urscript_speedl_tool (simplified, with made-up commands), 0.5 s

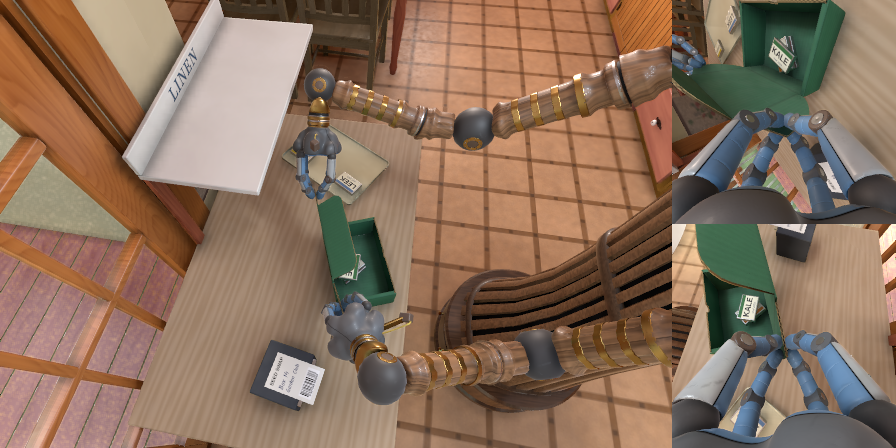R -85 874 577, -8 73 -68, -71 44 56, 12, tips 0 -16 179, 15 0 179, 1 16 180, -14 0 179. L -14 879 243, -24 75 62, 86 47 -22, 2, tips 0 11 178, 11 1 177, -1 -11 178, -13 0 178. Base. Camera 1079, -3 88 48, 100 3 0

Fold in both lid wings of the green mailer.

right: speedl(in_tool([-0.002, -0.002, 0.010, 0.01, -0.02, 0.00]), a=5)
right: rq_move(255)
right: set_thumb([0.000, 0.037, -0.025])
right: set_index([-0.054, -0.001, -0.038])
right: set_middle([-0.001, -0.052, -0.038])
right: set_ring([0.052, -0.001, -0.039])
left: speedl(in_tool([0.000, 0.000, 0.000, 0.00, 0.00, 0.00]), a=5)
left: rq_move(255)
left: set_thumb([0.000, 0.000, 0.000])
left: set_index([0.000, 0.000, 0.000])
left: set_middle([0.000, 0.000, 0.000])
left: set_ring([0.000, -0.003, 0.000])
set_base([0.000, 0.000, 0.000])
